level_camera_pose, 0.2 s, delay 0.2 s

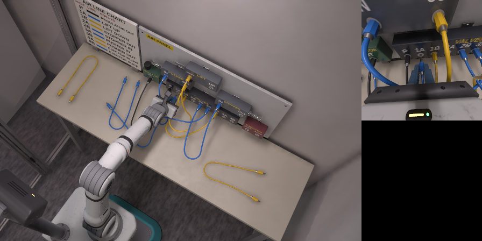R 25 1559 752, 38 65 66, 86 0 -51, 12. Base. Camera 2536, 4 92 39, 100 -4 0
R506890438538565566586500449012 B500500500

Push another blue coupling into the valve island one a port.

R508890440538564566587500450000
